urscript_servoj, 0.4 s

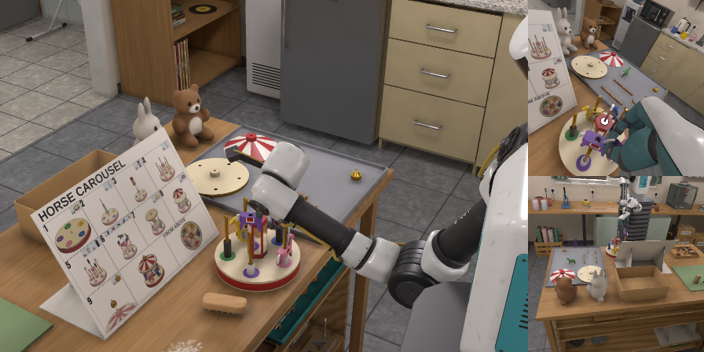R joints 21 9 95 -26 -93 76, 515 -380 1010, 27 3 -96, 18 -98 2, 0, tips 17 36 124, 17 56 125, 6 45 63, -10 43 56, -22 41 51. Torso joints 455. Base. Camera 77 744 1860, 30 -79 -54, -93 -36 0
servoj([0.3751, 0.1535, 1.6548, -0.4538, -1.6188, 1.3331])
rq_move(255)
set_thumb([0.017, 0.036, 0.124])
set_index([0.017, 0.056, 0.125])
set_middle([0.006, 0.045, 0.063])
set_ring([-0.010, 0.043, 0.056])
set_little([-0.022, 0.041, 0.051])
set_torso([0.455])
set_base([0.000, 0.000, 0.0000])

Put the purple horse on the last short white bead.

servoj([0.3665, 0.1464, 1.6052, -0.4653, -1.5788, 1.3602])
set_thumb([0.018, 0.052, 0.118])
set_index([0.019, 0.041, 0.119])
set_little([-0.021, 0.041, 0.051])
